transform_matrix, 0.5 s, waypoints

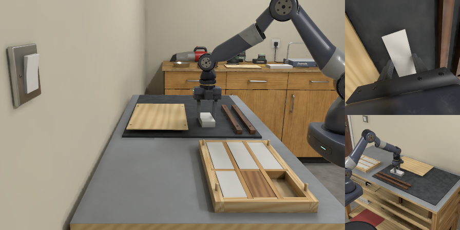R 555 -176 40, 0 0 -100, -100 -3 0, 52. Base. Camera 724 1138 409, -2 -96 -27, -100 2 1
matrix: 0.035 -0.999 -0.002 0.555 -0.999 -0.035 0.004 -0.176 -0.004 0.002 -1.000 0.040; gripper: 0.052
base: 0.000 0.000 0.000

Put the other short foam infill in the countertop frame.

matrix: 0.035 -0.999 -0.005 0.548 -0.999 -0.035 0.002 -0.145 -0.003 0.005 -1.000 0.103; gripper: 0.049
